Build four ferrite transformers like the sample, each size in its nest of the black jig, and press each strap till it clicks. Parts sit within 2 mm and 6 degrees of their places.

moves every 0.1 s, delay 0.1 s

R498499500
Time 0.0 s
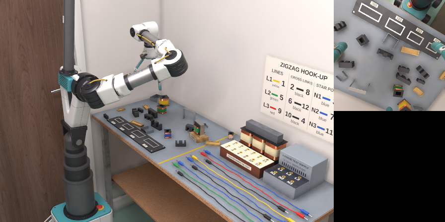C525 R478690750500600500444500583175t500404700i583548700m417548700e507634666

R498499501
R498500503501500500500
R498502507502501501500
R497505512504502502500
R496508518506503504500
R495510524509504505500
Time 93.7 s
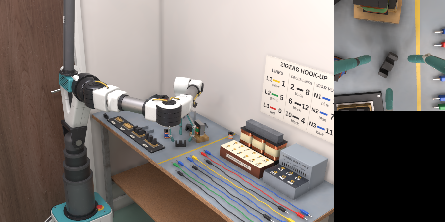C525 R519748703500600500502500400074t500457699i538522699m462522699e501671616

R498518501t500505499i493496499m507496499
R498512501t500503500i498499500m502499500
Rt500505500i496498500m504498500
Ri497498500m503498500
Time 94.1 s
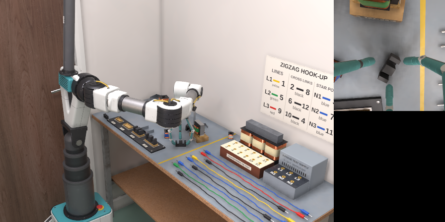C525 R518754703500600500502500400061t500464699i532519699m468519699e501673616

Rt500507499i490494498m510494498
R499499500t500501500i499499500m501499500
hold
Rt500497501
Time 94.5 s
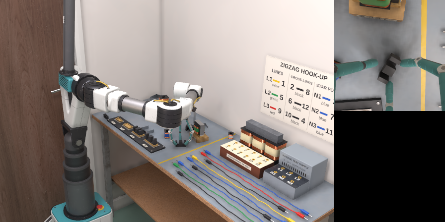C525 R518754703500600500502500400048t500468699i526515698m474515698e501673616

Rt500503502i496498501m504498501
Rt500503502
Rt500503501i495497500m505497500
Rt500505501
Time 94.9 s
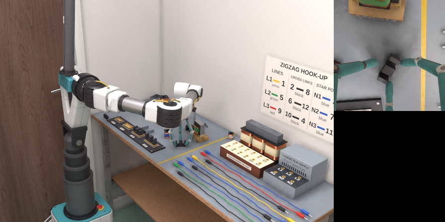C525 R518754703500600500502500400048t500468701i526515700m474515700e501673616

Rt500505500
Rt500506500
Rt500507499
Rt500506499
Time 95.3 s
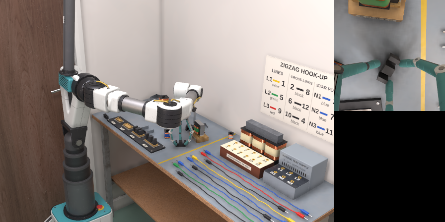C525 R518754703500600500502500400041t500474701i524514700m476514699e501673616

Rt500506499
Rt500505500
Rt500505500
Rt500505500
Rt500506499i499499500m501499500
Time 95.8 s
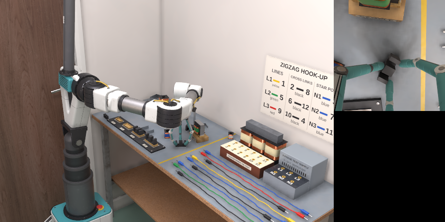C525 R518754703500600500502500400035t500483701i523514700m477514699e501673616

Rt500507499i499498500m501497501
Rt500508498i499496500m502496500
Rt500509497i498494499m502494499
R499498500t500509497i498493498m502493498
R498491500500501500500i498492498m502492498
R497482501500503500500
